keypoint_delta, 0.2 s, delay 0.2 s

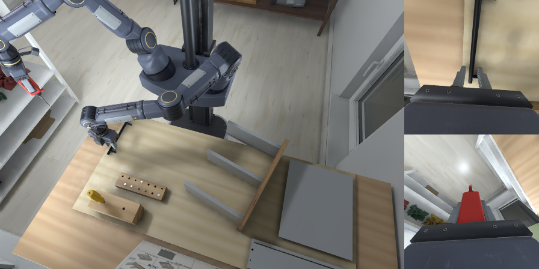R -736 737 680, -11 99 -6, 56 1 -83, 42. L -434 956 510, 0 100 0, 95 0 -31, 28. Base. Camera 988, -1 86 51, 100 2 0

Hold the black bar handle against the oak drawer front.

R500499500506500492495500508 L500512499500500499500500500 B500500500
